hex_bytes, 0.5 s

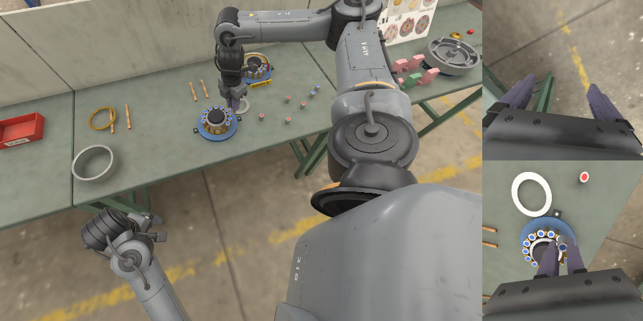R -30 609 529, 0 100 0, 73 0 -69, 18. L -279 653 58, 0 100 0, -29 0 -96, 94. Base. Head -73 64. Camera 737, 0 90 44, 100 0 0

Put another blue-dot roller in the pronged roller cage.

39959B84D7F47FF851E89800800800800800800000800800800800800
